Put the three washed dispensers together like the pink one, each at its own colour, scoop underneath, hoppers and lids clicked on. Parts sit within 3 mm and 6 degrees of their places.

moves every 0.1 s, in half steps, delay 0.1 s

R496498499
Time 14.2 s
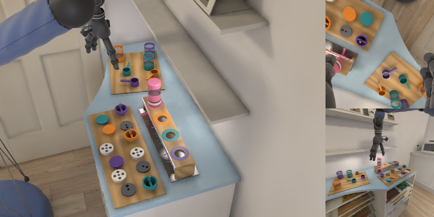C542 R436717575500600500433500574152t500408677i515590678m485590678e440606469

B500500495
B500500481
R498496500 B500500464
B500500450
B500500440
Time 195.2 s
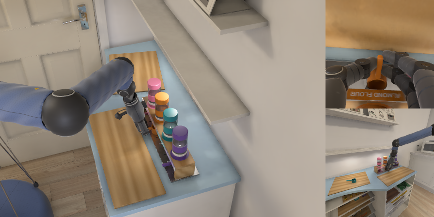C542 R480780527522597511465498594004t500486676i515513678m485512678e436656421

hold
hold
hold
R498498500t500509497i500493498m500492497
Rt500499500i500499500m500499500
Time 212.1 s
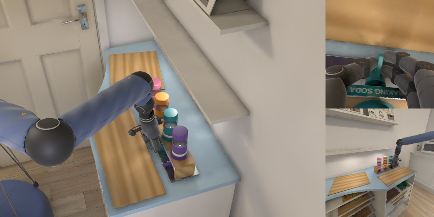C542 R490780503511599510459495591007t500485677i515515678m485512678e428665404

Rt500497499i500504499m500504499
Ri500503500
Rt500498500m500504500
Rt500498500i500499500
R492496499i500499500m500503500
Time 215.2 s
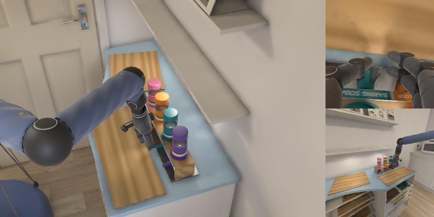C542 R482776505511599511459495591031t500472677i515526678m485526678e426664402

R461434489496500500500
R463440489496500500500
R471452492e489476493
R480466496e492468499
R490482497498500502500e496478500
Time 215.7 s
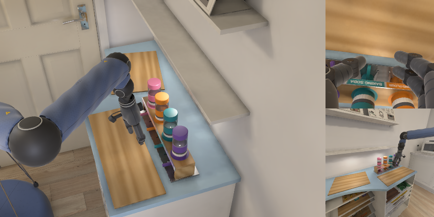C542 R473761502513599508459498591050t500463677i515536678m485536678e422657397

hold
hold
hold
R496496502
hold
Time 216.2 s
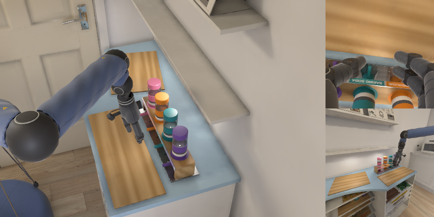C542 R472760502512599508459498591050t500463677i515536678m485536678e422654397

hold
hold
hold
hold
hold
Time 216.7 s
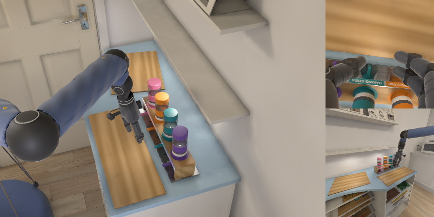C542 R472759502512599507459498591050t500463677i515536678m485536678e422654398

hold
hold
hold
hold
hold
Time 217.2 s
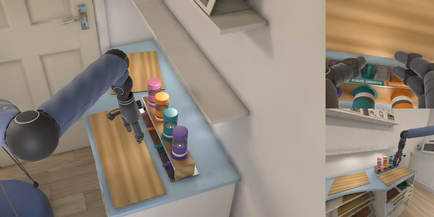C542 R472759502512599507459498591050t500463677i515536678m485536678e422654398

done
